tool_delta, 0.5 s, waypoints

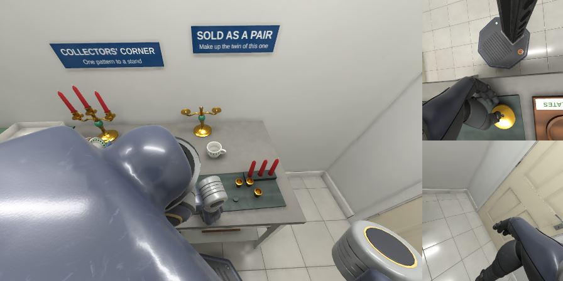R 495 472 -149, 0 100 0, 82 0 57, 96, tips 15 -12 123, 21 106 124, 4 106 125, -13 107 122, -28 104 102. L -42 630 231, -38 73 57, -41 -69 60, 16, tips 15 -32 125, 24 -62 126, 6 -65 125, -10 -40 66, -21 -39 60. Base. Head 55 46. Camera 664, 0 72 69, 100 0 0

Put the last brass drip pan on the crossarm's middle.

R501500499500500500500 L501502505499501500484t500489499i500511499m500510500r500500500l500500500 B500500500
